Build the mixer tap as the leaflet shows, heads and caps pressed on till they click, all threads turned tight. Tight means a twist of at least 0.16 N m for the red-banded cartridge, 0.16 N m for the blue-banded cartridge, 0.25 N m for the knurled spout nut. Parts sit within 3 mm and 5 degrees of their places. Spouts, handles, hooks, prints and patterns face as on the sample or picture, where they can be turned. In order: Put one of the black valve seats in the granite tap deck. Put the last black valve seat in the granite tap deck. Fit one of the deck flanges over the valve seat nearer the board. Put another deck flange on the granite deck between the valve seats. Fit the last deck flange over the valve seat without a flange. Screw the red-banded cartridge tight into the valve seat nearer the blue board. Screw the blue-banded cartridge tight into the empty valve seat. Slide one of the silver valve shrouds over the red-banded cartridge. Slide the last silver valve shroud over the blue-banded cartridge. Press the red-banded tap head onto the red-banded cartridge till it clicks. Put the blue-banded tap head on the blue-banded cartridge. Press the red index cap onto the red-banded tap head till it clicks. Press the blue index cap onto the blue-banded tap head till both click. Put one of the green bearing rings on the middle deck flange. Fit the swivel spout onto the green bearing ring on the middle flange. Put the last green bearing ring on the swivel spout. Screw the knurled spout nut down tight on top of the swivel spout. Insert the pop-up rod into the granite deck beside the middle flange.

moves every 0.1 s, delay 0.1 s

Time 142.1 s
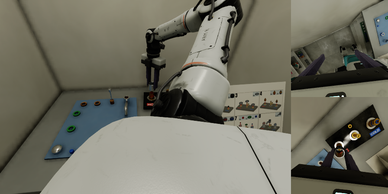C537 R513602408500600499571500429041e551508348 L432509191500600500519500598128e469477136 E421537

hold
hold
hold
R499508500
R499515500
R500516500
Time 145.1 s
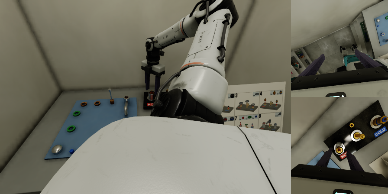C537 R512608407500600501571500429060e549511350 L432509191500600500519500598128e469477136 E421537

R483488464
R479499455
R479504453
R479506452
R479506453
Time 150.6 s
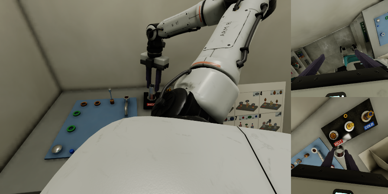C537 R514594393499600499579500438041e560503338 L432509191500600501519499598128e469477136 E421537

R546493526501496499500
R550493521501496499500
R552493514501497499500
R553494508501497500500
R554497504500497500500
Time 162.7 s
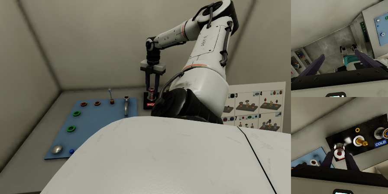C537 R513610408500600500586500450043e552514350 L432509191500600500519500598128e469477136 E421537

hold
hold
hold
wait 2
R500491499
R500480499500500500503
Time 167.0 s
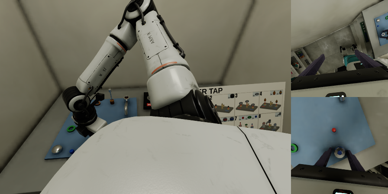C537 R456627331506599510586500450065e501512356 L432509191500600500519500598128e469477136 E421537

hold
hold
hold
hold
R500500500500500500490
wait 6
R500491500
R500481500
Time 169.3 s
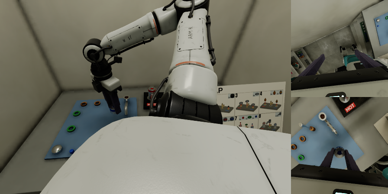C537 R470600360508599508571500429043e534508354 L432509191500600501519499598128e469477136 E421537

R535492542501513499500
R537492539501514500500
R540493536501514500500
R543493533501513499500
R545494529501513499500
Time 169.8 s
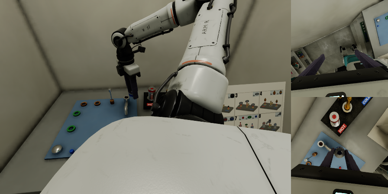C537 R490596381510599506550500414043e545502347 L432509191500600501519499598128e469477136 E421537

R547495525500513499500
R549495522500513499500
R550496519501513499500
R551496517501513500500
R551496515500513500500e517501489
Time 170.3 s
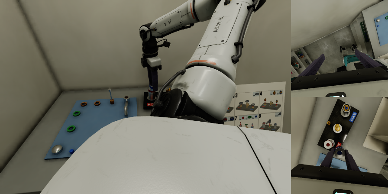C537 R516594393511599503528500404043e554499340 L432509191500600500519500598128e469477136 E421537

R551497515500513499500e515504492
R552498515500513499500
R552497515500513499500
R551497515500513499500
R551500515500513499500
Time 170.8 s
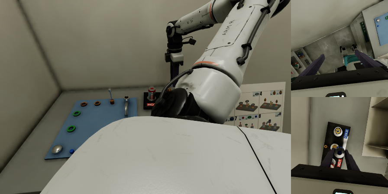C537 R545592401511599500503500400043e562501335 L432509191500600500519500598128e469477136 E421537

R548506514501513499500
R537518511501513499500
R524529508500512500500e504520510
R512528504500510499500
R504520501501508499500
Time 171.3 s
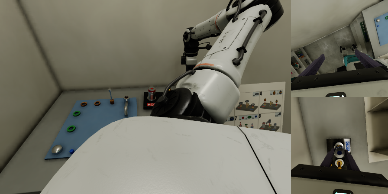C537 R565601407511599497479499402043e565508338 L432509191500600501519499598128e469477136 E421537

R500509500
R499502500500501500500
hold
hold
R500503500
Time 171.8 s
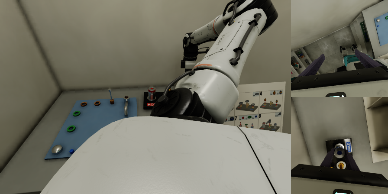C537 R565605407512599497474500403043e564510340 L432509191500600500519500598128e469477136 E421537

R500507499
R500510500
R500511500
R499511500
R499513500
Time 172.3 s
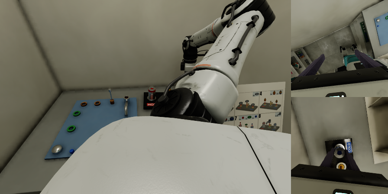C537 R565608407512599497474500404043e564512341 L432509191500600501519499598128e469477137 E421537

R500514500
R500517500
R500517500
hold
hold
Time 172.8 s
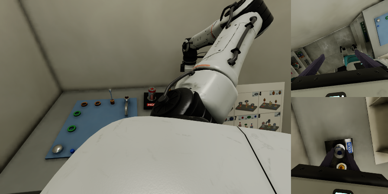C537 R566610408512599498473501404044e564512342 L432509191500600501519499598128e469477137 E421537

hold
R499510500
R499506500
R499502500
R499499500
R499498500
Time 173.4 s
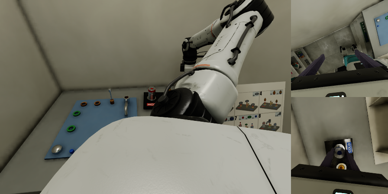C537 R565610407512599497474500404043e564512341 L432509191500600500519500598128e469477136 E421537

hold
hold
R500498500500500501519
hold
hold
hold
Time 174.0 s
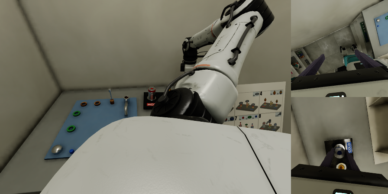C537 R565610407511599497474500403047e564512341 L432509191500600500519500598128e469477136 E421537

hold
R500501500
hold
hold
hold
R500491500
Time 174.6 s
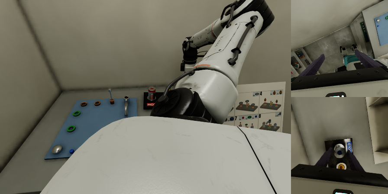C537 R565609407511599497474500403062e564512341 L432509191500600500519500598128e469477136 E421537

R499480500500499500474
R498466499501496502500e505489489
R492457498501492504500e507487485
R478461497501488505500e504487487
R462473496500485505500e500490493
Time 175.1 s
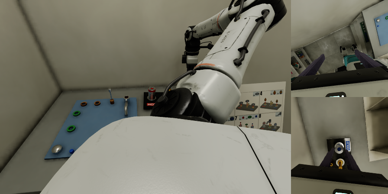C537 R564596407508600498480500402036e566507336 L432509191500600500519500598128e469477136 E421537

R451489495500483505500
R447500495500483505500
R445505494500483503500
R445506494500483502500
R445507494499483501500e487505515
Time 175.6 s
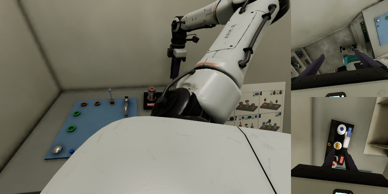C537 R538590404501600501511500401036e563504336 L432509191500600500519500598128e469477136 E421537

R446506494499483500500e486508517
R446507492500483500500
R447507490500483501500
R448508486500483501500
R449509483500483501500
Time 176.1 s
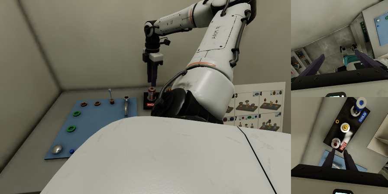C537 R508593400501600500542500409036e555507345 L432509191500600500519500598128e469477136 E421537

R450509479500483501500
R452510474500483501500
R456511469500483500500e487513512
R460512466500484500500
R464513462500484501500
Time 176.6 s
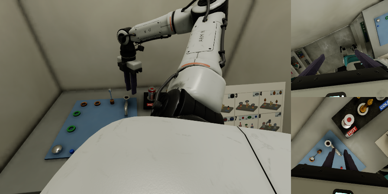C537 R482599388501600500569500428036e545512352 L432509191500600500519500598128e469477136 E421537

R468514458500483501500
R472513455500483501500
R475514454499483500500
R478515457499483500500
R481515463499484500500
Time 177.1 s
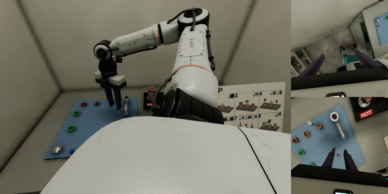C537 R465606365501600500588500453036e537520358 L432509191500600500519500598128e469477136 E421537

R488515476500486501500
R494514488500490501500
R498508495499495500500
R499503499499498500500
hold
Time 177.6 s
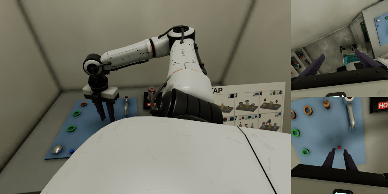C537 R459613353500600500596500474036e532530362 L432509191500600500519500598128e469477136 E421537

hold
R500507500
R500515500
R500523500
R500527501
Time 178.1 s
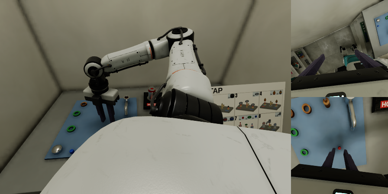C537 R459616353500600500597500474036e531531362 L432509191500600500519500598128e469477136 E421537

R500523500
R500515500
R500507500
R500502500
R500500500
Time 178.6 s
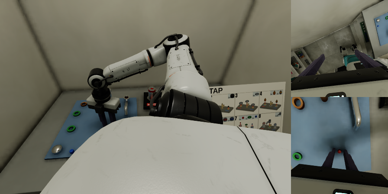C537 R459626353500600500597500474036e530536363 L432509191500600500519500598128e469477136 E421537

R500500500500500500464
hold
hold
hold
hold
hold
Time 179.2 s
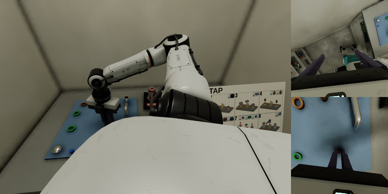C537 R459626353500600500597500474015e530536363 L432509191500600500519500598128e469477136 E421537

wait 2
R500491500
R500480500
R501466500
R504456501
R517459508e519463488
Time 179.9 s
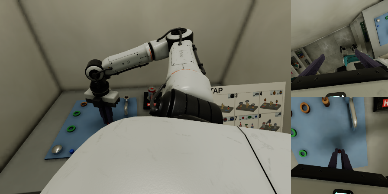C537 R459616353500600500597500474015e531532362 L432509191500600500519500598128e469477136 E421537

R531468514e529454480
R541479520e534456475
R546488524e534466473
R547492528e532477474
R545492531e528485477
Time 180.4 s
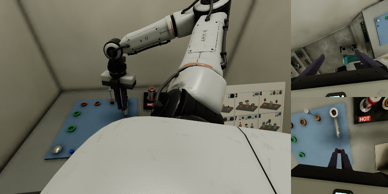C537 R479602363499600499597500474015e546510351 L432509191500600500519500598128e469477136 E421537

R542492534e523491482
R540494536e517496487
R536495540e512501493
R533495544501500499500
R528496547
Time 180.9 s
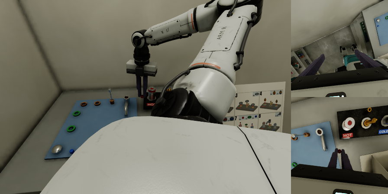C537 R500599383499600499596500474015e558507342 L432509191500600500519500598128e469477136 E421537

R524497547
R519499544
R515502538
R510507526
R505510514
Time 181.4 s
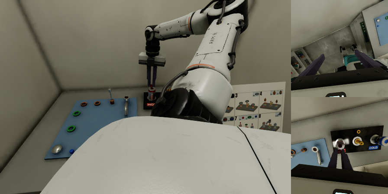C537 R512598405500600499596500474015e556512347 L432509191500600500519500598128e469477136 E421537

R502507505
hold
R500500500
hold
R499501500
R499505500
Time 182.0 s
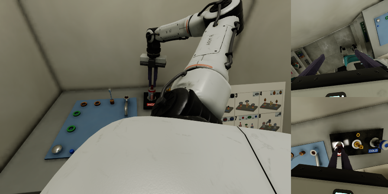C537 R513601408500600500596500474015e555513348 L432509191500600500519500598128e469477136 E421537

R500509500
R500511500
R500512500
R501512500
R501515500
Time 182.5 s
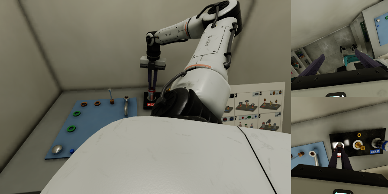C537 R513604408500600501596501474015e554515350 L432509191500600501519499598128e469477137 E421537

R501516500
hold
R501515499
hold
hold
R501511499e501506502
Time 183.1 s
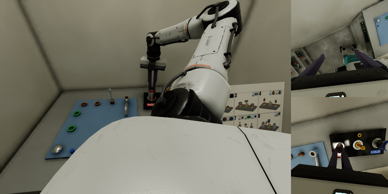C537 R512604409499600501596501473015e554515350 L432509191500600501519499598128e469477137 E421537

R501507499
R501503499
R501499499
hold
hold
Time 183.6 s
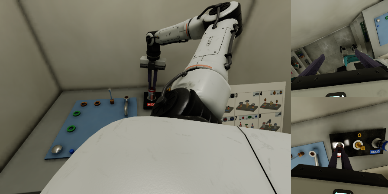C537 R513604408500600500597500474015e555515349 L432509191500600500519500598128e469477136 E421537

hold
R501499499499500500519
hold
hold
hold
hold
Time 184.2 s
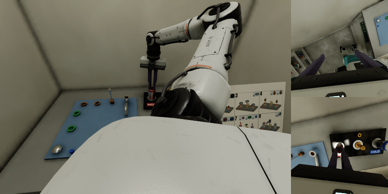C537 R513604408500600500596500474025e555515349 L432509191500600500519500598128e469477136 E421537

hold
hold
hold
hold
R499491500
R497483497500500500503
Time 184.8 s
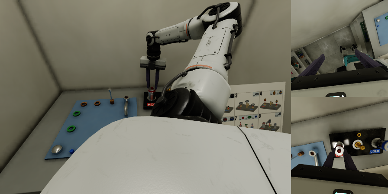C537 R513603408500600500597500474034e555515349 L432509191500600500519500598128e469477136 E421537

R489482484
R479488470
R472498462
R469506458500500500500
R468510456e498496499
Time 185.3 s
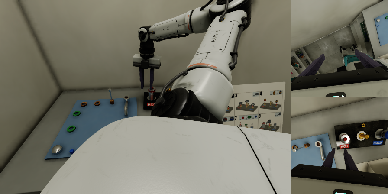C537 R503598394500600500596500474037e556510346 L432509191500600500519500598128e469477136 E421537

R468511456e495499502
R467511456e491500505
R467510456e488502508
R468510456e486505511
R469510457
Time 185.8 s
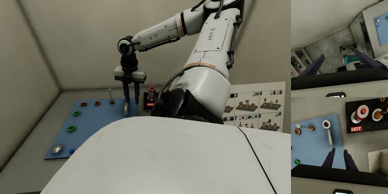C537 R485603370500600501597500474037e552508347 L432509191500600500519500598128e469477136 E421537

R470510459
R473509463
R480506473
R487504483
R494502492
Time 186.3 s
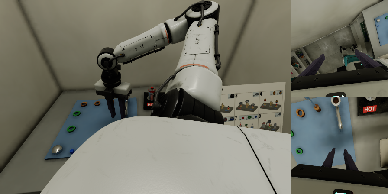C537 R471608352500600500597500474037e542514355 L432509191500600500519500598128e469477136 E421537

hold
R500500500
hold
B500500501
B500500509
B500500524
L500500499 B500500540
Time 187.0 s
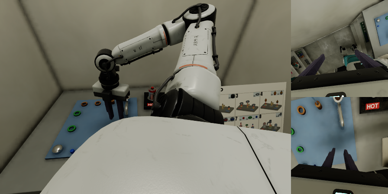C537 R470608350500600500597500474037e541516355 L432509191500600500519500598128e469477136 E421537

R499499499 B500500553
B500500562
R499500499 B500500567
B500500566
L500500499 B500500561
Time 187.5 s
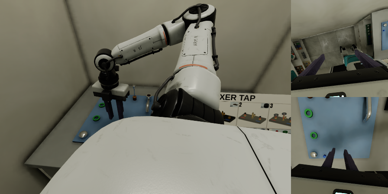C537 R470608350500600500596500474037e541516356 L432509191500600500519500598128e469477136 E421537

B500500551
B500500537
R501500501 L500500501 B500500521
L500500502
R501501501
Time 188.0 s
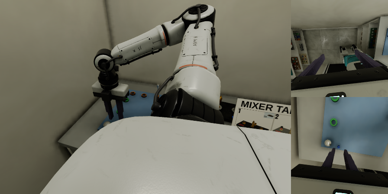C537 R470608350500600500597500474037e541516356 L432509191500600501519499598128e469477136 E421537

hold
hold
hold
R498508499
R496519498
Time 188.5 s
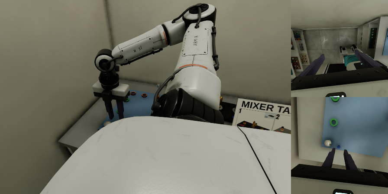C537 R470608350500600500597500474037e541516356 L432509191500600500519500598128e469477136 E421537

R497531499
R499538500
R500532500
R500521500
R500510500
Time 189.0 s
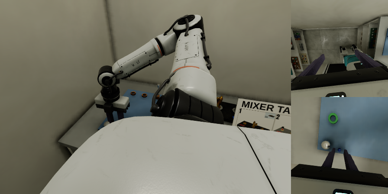C537 R469624350500600500597500474037e536523359 L432509191500600500519500598128e469477136 E421537

hold
hold
R500500500500500500463
hold
hold
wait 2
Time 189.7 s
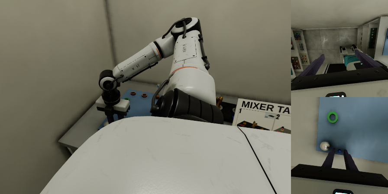C537 R469626350500600500597500474031e535524360 L432509191500600500519500598128e469477136 E421537

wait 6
R500501500
hold
hold
R500492500
R500481500
R500467500
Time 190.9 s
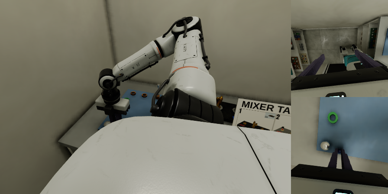C537 R469624350500600500596500474015e536524360 L432509191500600500519500598128e469477136 E421537

R502457503
R512459513500498500500
R522468524500495500500
R530480534500492500500
R534489539500491499500
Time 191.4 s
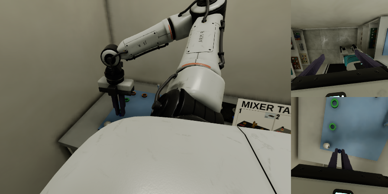C537 R476605357499600500598501479015e545511352 L432509191500600500519500598128e469477136 E421537

R536493540500490499500e522495486
R537494539500489499500
R538494538501489500500
R540494536501490500500
R541494535501490499500
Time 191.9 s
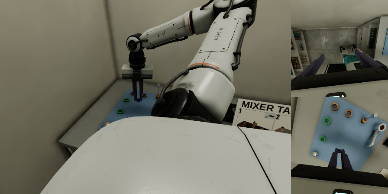C537 R496601378499600500600501498015e557508344 L432509191500600500519500598128e469477136 E421537

R542495533500489499500
R543496532500489499500
R545496530501490499500
R546495527501490500500e514509493
R547495525501489500500
